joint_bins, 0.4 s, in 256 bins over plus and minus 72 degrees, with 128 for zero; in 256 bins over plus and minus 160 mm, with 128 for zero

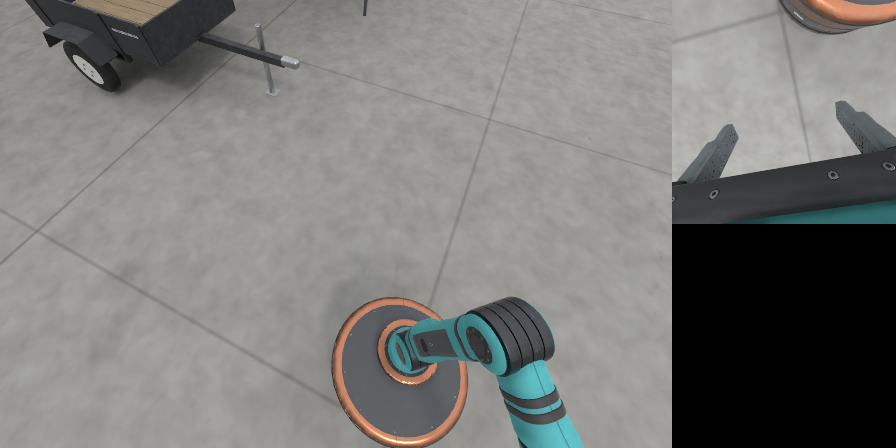R joints 133 -2 123 0 59 -46, -299 -379 765, 0 0 -100, 100 5 0, 110. Base. Camera -176 226 1798, 42 23 -88, 48 -88 0

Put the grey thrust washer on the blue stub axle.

128 128 128 128 128 128 255 31 82 128
